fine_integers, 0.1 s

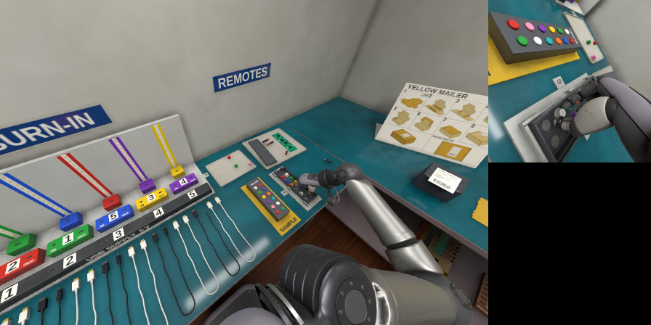R 270 -449 29, 0 0 -100, 96 29 0, 7, tips 13 25 105, 13 52 106, 6 37 58, -8 35 51. Base. Head -36 47. Camera 113 -50 590, 55 -40 -73, -59 -81 0
26952,-44912,2916,18767,25164,-12,739,1258,2458,10478,1345,5240,10552,565,3674,5779,-812,3466,5060,0,0,0,-6296,8167

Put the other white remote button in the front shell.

26956,-44922,3659,18772,25175,-24,817,1273,2438,10489,1335,5351,10573,561,3670,5764,-813,3467,5050,0,-3,1,-6293,8166
